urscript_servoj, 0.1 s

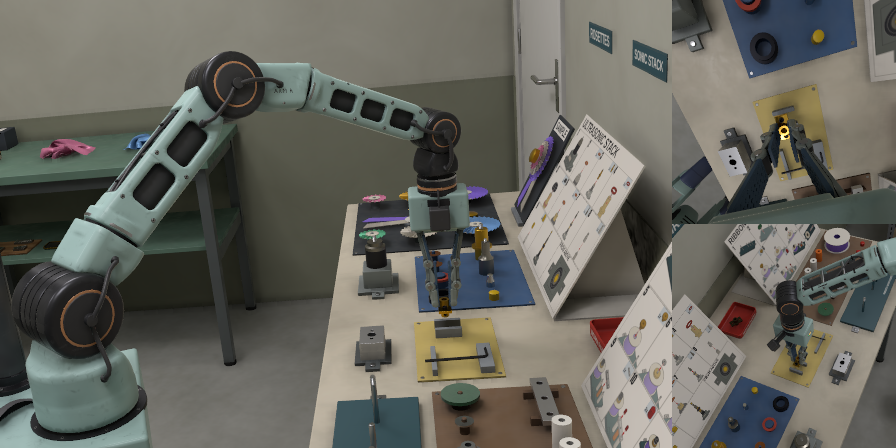R joints -28 46 -19 72 15 65 118, 608 181 74, 0 0 -100, 94 -34 0, 16. Torso joints 274. Base. Camera 131 -1048 646, 23 92 -31, 96 -27 -10
servoj([-0.4969, 0.7964, -0.3332, 1.2531, 0.2631, 1.1340, 2.0594])
rq_move(226)
set_torso([0.274])
set_base([0.000, 0.000, 0.0000])

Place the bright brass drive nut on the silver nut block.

servoj([-0.5369, 0.6902, -0.3464, 1.3789, 0.2443, 1.1173, 2.0692])
rq_move(255)
